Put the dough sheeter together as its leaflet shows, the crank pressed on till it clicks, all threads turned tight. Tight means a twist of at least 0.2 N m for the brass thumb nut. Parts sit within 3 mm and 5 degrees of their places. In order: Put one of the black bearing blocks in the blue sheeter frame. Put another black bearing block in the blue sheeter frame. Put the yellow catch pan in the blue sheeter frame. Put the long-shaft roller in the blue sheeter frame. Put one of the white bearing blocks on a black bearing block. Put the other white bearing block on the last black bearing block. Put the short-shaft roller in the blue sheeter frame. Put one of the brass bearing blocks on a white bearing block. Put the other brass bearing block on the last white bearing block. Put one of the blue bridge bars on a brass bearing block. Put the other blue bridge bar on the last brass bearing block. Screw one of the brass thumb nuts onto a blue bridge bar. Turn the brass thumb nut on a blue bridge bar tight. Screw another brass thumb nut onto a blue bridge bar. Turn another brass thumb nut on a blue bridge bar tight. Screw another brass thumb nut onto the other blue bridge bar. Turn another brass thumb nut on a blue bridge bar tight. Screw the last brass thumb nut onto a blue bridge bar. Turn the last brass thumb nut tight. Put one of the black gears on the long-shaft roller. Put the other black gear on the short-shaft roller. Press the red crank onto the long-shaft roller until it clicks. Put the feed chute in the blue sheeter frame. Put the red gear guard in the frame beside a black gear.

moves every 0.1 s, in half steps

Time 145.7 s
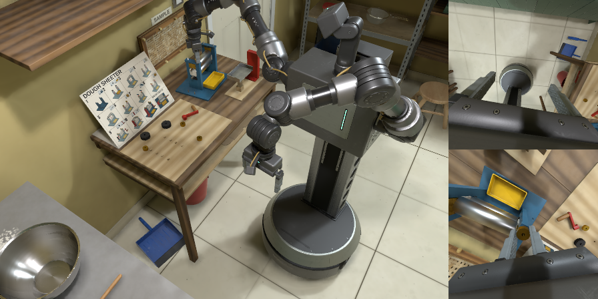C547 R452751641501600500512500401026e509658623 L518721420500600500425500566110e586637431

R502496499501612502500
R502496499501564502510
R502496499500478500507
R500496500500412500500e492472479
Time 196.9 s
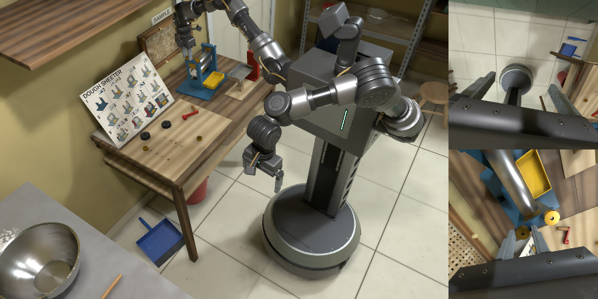C547 R439751648500600500577499437033e493658613 L518721419500600500425500566110e586637431

R500498500500388500500
R500498500501388502500
R500500500498390501500
R502500499500388500500
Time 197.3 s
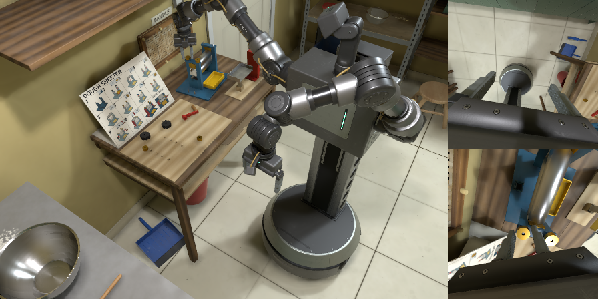C547 R439751648500600500599500513033e490655609 L518721419500600500425500566110e586637431

R500500500500388500500
R500498500500390500500
R500498500498390501500e481496477
R500500500498388501500
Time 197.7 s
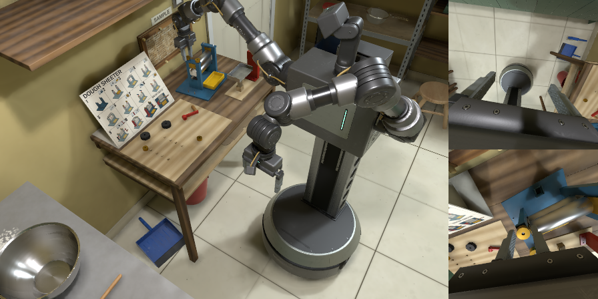C547 R439751648500600500558500581033e486654604 L518721419500600500425500566110e586637431

R500500500500388500500
R500500500501390502500
R500500500498388501500
R502500499498388501500
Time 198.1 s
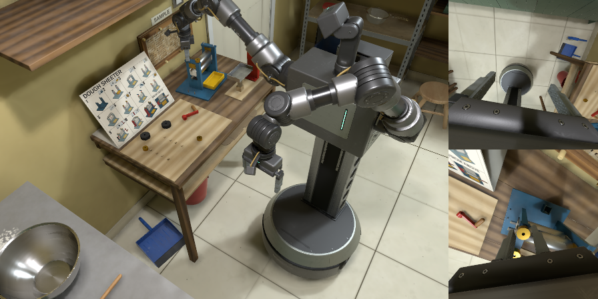C547 R439751648500600500480500598033e482654600 L518721419500600500425500566110e586637431

R503500501500388500500
R500500500500388500500
R500500500500388500500
R500500500500402500483
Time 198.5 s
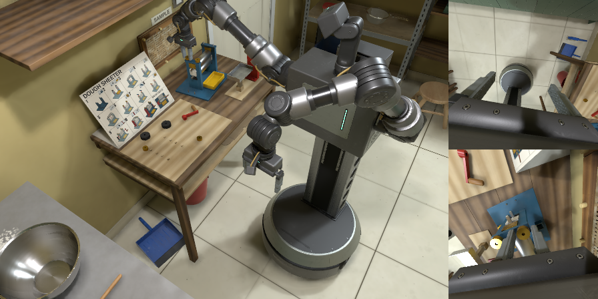C547 R439751648500600500415500552033e478657597 L518721419500600500425500566110e586637431

R500500500500476500500
R502500499498560501500
R500500500498604501500
R500500500500612500500
